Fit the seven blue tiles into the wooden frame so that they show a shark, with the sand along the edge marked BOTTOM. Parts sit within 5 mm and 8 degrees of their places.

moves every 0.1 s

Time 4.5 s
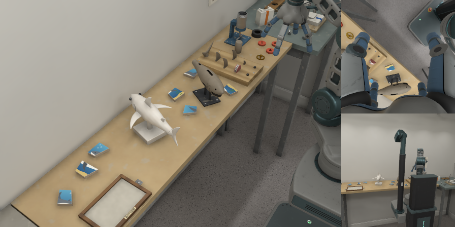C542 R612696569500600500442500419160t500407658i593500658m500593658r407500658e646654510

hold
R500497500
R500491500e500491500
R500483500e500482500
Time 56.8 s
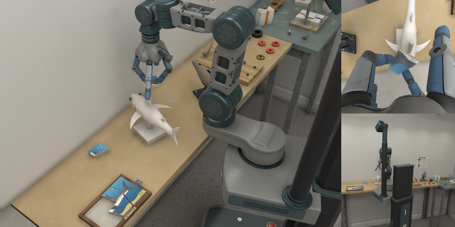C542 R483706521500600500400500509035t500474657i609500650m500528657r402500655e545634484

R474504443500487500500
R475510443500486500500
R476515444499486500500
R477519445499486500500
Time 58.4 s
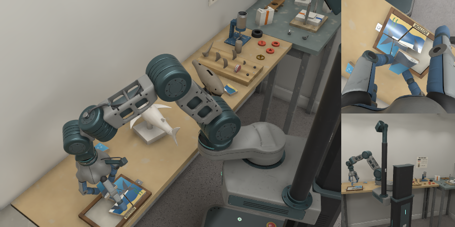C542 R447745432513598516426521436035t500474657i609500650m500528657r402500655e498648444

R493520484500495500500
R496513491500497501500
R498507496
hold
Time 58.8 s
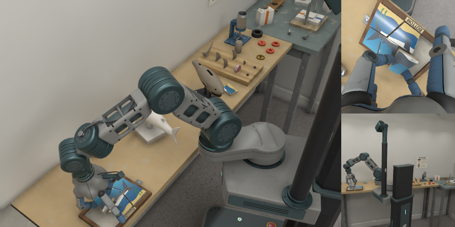C542 R445751427512598518430521432035t500474657i609500650m500528657r402500655e495653440

hold
hold
hold
R500501501500500499500
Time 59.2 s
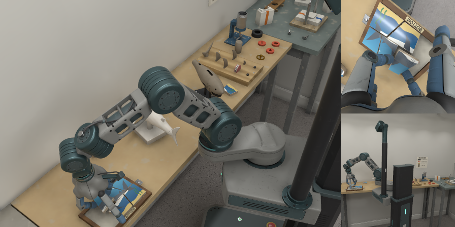C542 R445751427512598518430521432035t500474657i609500650m500528657r402500655e495652440

R499504502501501498500
R499510502
R500514501
R501510500
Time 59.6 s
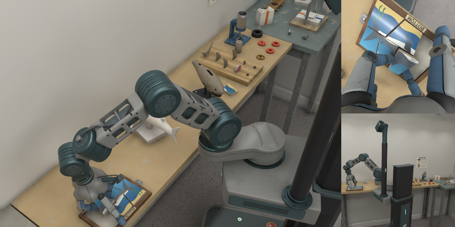C542 R445755428514597519430523433035t500474657i609500650m500528657r402500655e493655439

hold
R501500501
R502500502
R502500502
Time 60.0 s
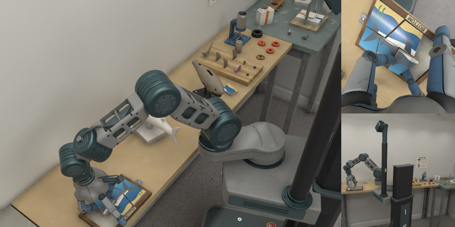C542 R445756428514597519430523433035t500474657i609500650m500528657r402500655e493655439

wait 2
R500501501t500507498m500488495
Rt500502499m500496498
Rt500499500m500501500
R500500500t500496500m500503500
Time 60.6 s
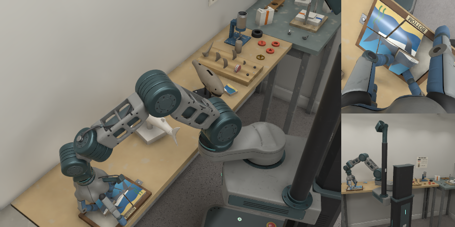C542 R445756429514597519430523433037t500473657i609500650m500529657r402500655e493655439

R500497500t500495500m500505500
R500492500t500487500i507500495m500513500r488500494
R501485501i511500492m500510500r482500489
R502479504m500506500r485500491
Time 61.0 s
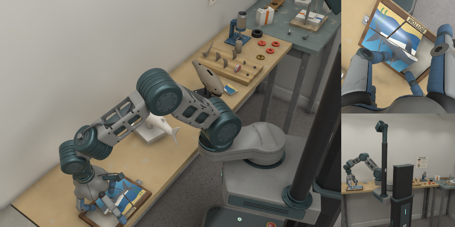C542 R445754429514597518430523433055t500464657i612500648m500537657r396500653e494653440

R507472513499499500500t500498500i509500493r487500491
R514467524498498501500r491500493
R521465536495498504500i504500496r492500493
R526467544492498506500
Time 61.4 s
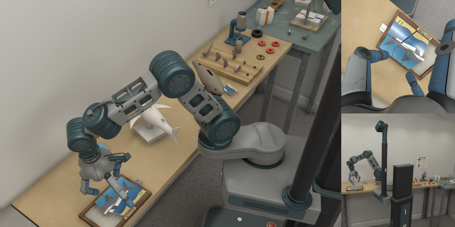C542 R449742436512598516430520431062t500459657i622500640m500541657r380500642e504643450

R530470549490498506500i502500498r497500497
R531473551490498506500i501500499r498500499
R531475553493498504500
R531476554495498502500
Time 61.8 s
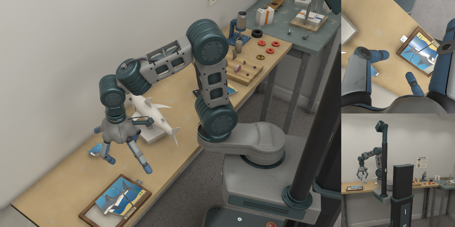C542 R463728459500600502432502427062t500459657i624500638m500541657r376500638e528634470

R532476554497498500500
R532477555499497499500
R532478555500497499500
R532479555501497499500
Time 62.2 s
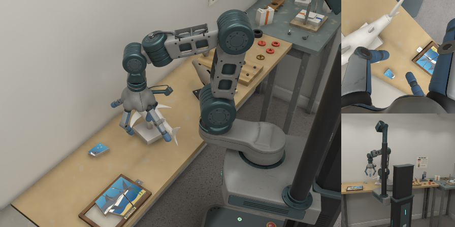C542 R477718481499600499435499424062t500459657i624500638m500541657r376500638e547634480

R531480556501497499500
R531482557500497499500
R531485558500497499500
R531488559501497499500
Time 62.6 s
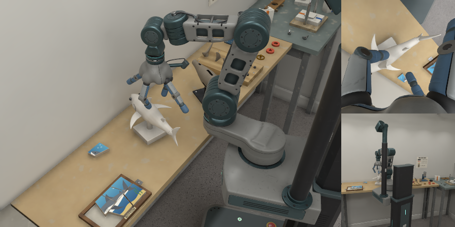C542 R490711505499600499438499421062t500459657i624500638m500541657r376500638e559636485

R533493558501497499500
R535498557
R539502555500498500500
R543504551
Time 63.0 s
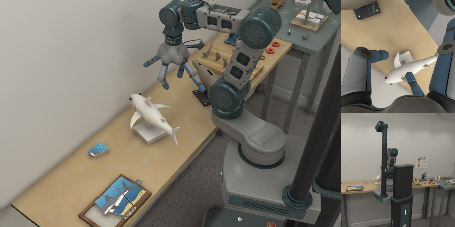C542 R503709526500600499441499419062t500459657i624500638m500541657r376500638e565636489

R547506547501499499500
R550507544501499499500
R552508541
R554508539501499500500
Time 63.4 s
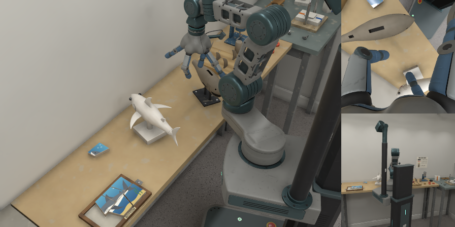C542 R523712545500600499443499418062t500459657i624500638m500541657r376500638e571636493

R555510537
R556512536501499499500
R554516535
R551521534
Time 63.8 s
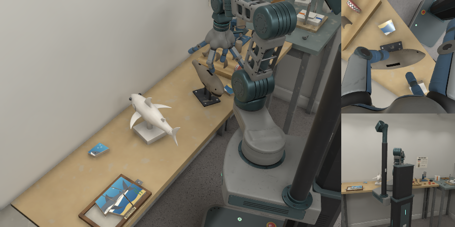C542 R550718562500600499444499417062t500459657i624500638m500541657r376500638e576634498

R544530530501500500500
R536538525502500502500
R525547520504500504500
R515552515506501506500
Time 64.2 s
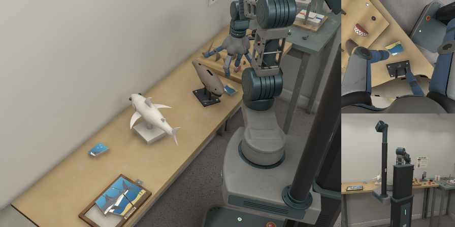C542 R564730572498600500445499417062t500459657i624500638m500541657r376500638e579634510

R504549509505502505500
R496542504503503502500
R493530502501503500500
R493518500501502500500
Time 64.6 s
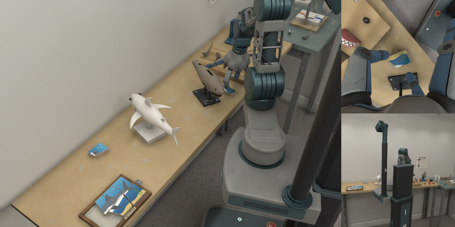C542 R566751576493600505442500418062t500459657i624500638m500541657r376500638e578635522

R496508499
hold
hold
hold
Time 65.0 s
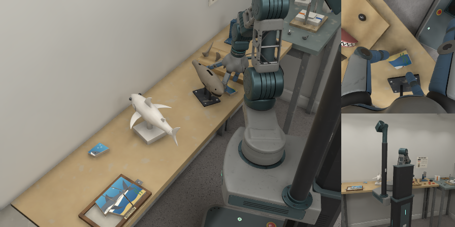C542 R565753576492600506442500419062t500459657i624500638m500541657r376500638e578635523

R499504500
R499508500
R499512500
R500512500
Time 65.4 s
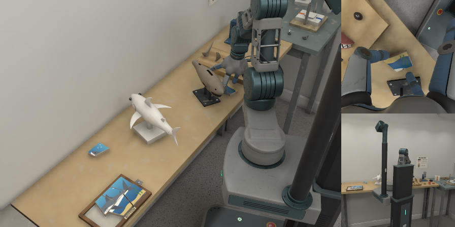C542 R565756576492600506442500419062t500459657i624500638m500541657r376500638e577636526

R500510500
R500508500
hold
hold
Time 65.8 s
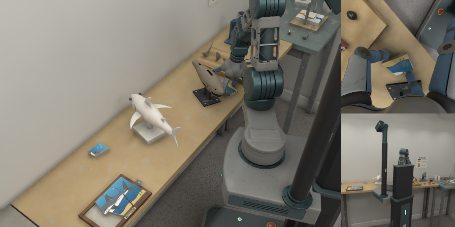C542 R565759576492600506442500419062t500459657i624500638m500541657r376500638e577637529

hold
Rt500511500m500488500
hold
Rt500511500m500488500
Rt500501499m500497498
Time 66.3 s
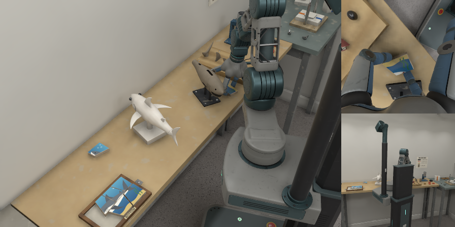C542 R565759576492600506442500419046t500468658i624500638m500533658r376500638e577637529

Rt500504498i496500503m500491496r503500502
Rt500508496i493500506m500485493r506500506
R500498500r507500506
R500495499t500510497i493500505m500485495r507500505
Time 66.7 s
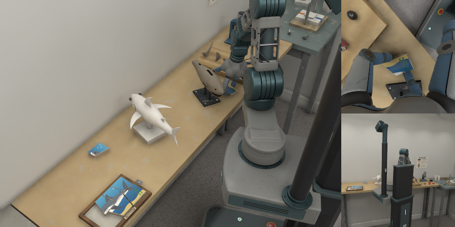C542 R565759576492600506442500419044t500468657i618500643m500531657r381500643e577637529

R501489499i493500505r507500505
R502484500i493500505r507500505
R504475501500499500500i493500505m500485494r507500505
R507464500i493500505r507500505
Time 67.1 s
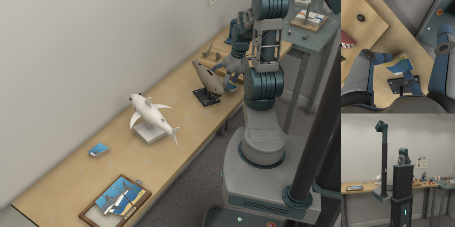C542 R565754576492600506442500419044t500468657i611500648m500532657r388500648e578635523

R504454497498499499500i493500504r507500504
R497449492497501496500i493500504r507500504
R486449486496503494500
R476451481496505495500i495500503r505500503
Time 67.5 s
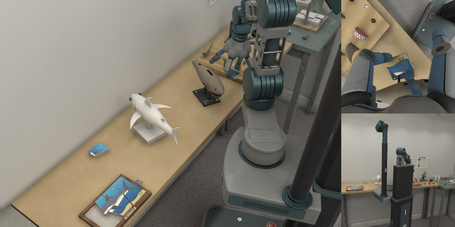C542 R566734574496600504441501419044t500468657i603500653m500531657r397500653e578634508

R468457476496507497500
R460465472497508498500
R452473469499508499500
R448480468499509500500
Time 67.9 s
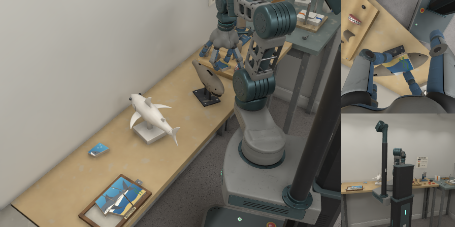C542 R549716562500600501433501426044t500468657i599500656m500531657r401500656e575635496

R447485467499509500500
R447488467499509500500
R447489465499509500500
R448490463499510500500
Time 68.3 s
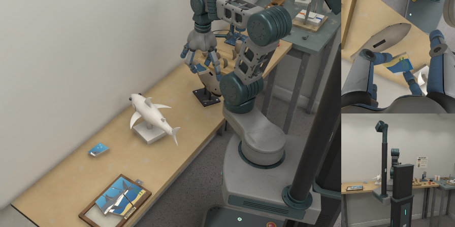C542 R529711549501600500424501435044t500468657i599500656m500531657r401500656e570636491

R450492461500510501500
R452492458500509501500
R456492455499509501500
R459493452499510500500
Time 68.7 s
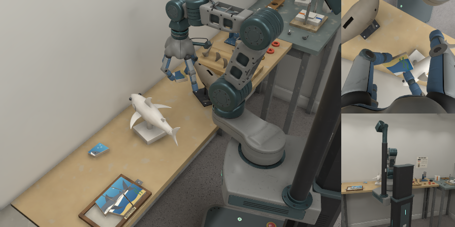C542 R506707530500600500415501447044t500468657i599500656m500531657r401500656e564636487

R462495450499510500500
R466497447499510500500
R469500445500510501500
R472503444500510501500
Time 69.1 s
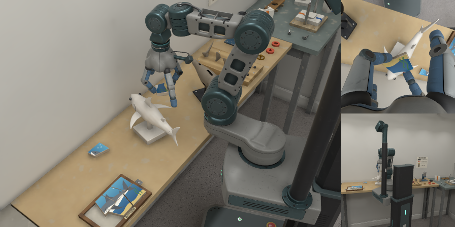C542 R492706508501600501408501461044t500468657i599500656m500531657r401500656e559636482

R474509444499510501500
R476514445499511500500
R478518445499512500500
R479521445499512501500
